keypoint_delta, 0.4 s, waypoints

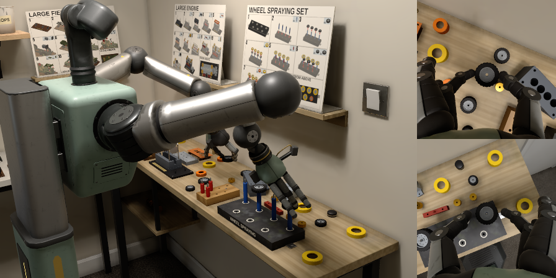R 200 590 1256, 50 86 9, 21 -2 -98, 54, tips 0 -37 145, 23 92 137, 0 35 147, -23 93 137. L 41 630 1734, 33 86 39, 76 1 -65, 44, tips 0 32 145, 23 -91 137, 0 -29 147, -23 -91 138. Base. Camera 718, -2 31 95, 100 5 0

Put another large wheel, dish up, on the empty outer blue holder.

R507486479492501527508500482t500489500i500509493m500512500r500509493 L496475433500501472544500472t500497499i500501500m500506499r500500500 B500500500
